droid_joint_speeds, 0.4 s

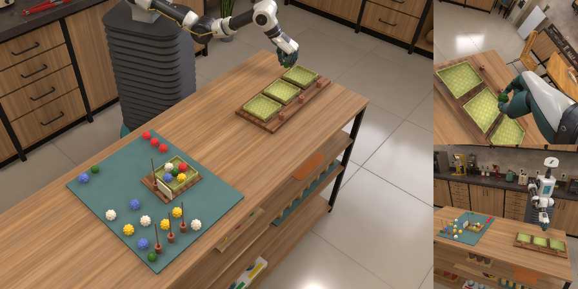R joints 70 2 61 1 -87 0, 723 -245 167, 0 0 -100, 100 -1 0, 9, tips 16 30 124, 15 64 125, 7 44 64, -10 42 58, -21 41 52. Torso joints 256. Base. Camera 944 -1640 1095, -25 66 -71, 94 35 0

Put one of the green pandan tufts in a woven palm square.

[-0.31, 0.00, -0.05, -0.02, 0.37, -0.01, 1.00, 0.000, 0.000, 0.000, 0.000, 0.000, 0.000, 0.000, 0.000, 0.000, 0.000, 0.000, 0.000, 0.000, 0.000, 0.000, 0.000, 0.000, 0.000, 0.000]
